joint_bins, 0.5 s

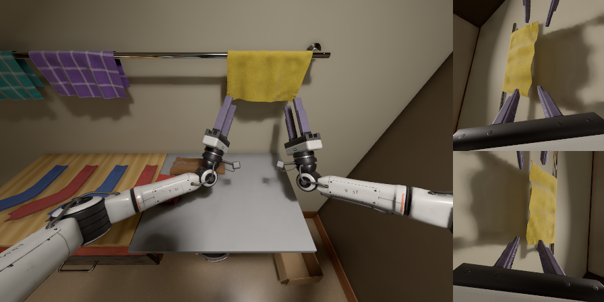R joints 64 45 -98 87 -80 -74 56, 649 -228 1068, 77 15 63, -62 -12 78, 50. L joints 53 16 -79 75 -92 -58 49, 649 -13 1073, 72 -31 63, 57 -25 -78, 49. Torso joints 327. Base. Head 0 42. Camera 154 0 1303, 74 0 -67, 0 -100 0

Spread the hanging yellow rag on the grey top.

132 128 133 131 131 132 124 100 134 126 132 127 129 131 128 97 128 128 128 128 128 128
